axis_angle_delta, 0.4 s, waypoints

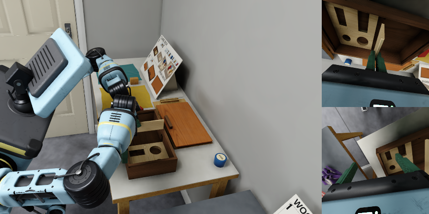R 479 -37 187, 0 0 -100, 0 100 0, 110. L 536 164 149, 41 8 -91, -18 98 1, 5. Base. Camera 493 -782 920, 12 81 -58, 99 -10 7

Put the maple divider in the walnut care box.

right position: 0.0 0.0 0.0
left position: -0.1 -0.1 -3.5; rotation: -0.99 -0.06 -0.09 0.6; gripper: 0.0
